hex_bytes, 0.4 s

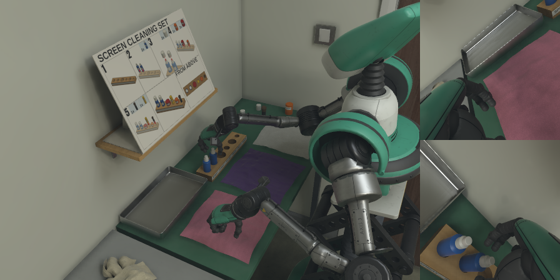R -41 938 1265, 13 97 19, -87 2 50, 47, tips 15 16 124, 24 77 125, 7 77 125, -10 40 66, -21 39 60. L 1 943 850, 1 100 0, 87 -1 -49, 47, tips 15 -16 124, 24 -77 125, 7 -78 125, -10 -40 66, -22 -39 60. Base. Camera 1029, -3 57 82, 100 5 0

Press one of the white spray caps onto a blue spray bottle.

71280777280381E7FD83A800800800800800800800800800800800800800800800800800800800800800836800800800800800800800800800800800800800800800800800800
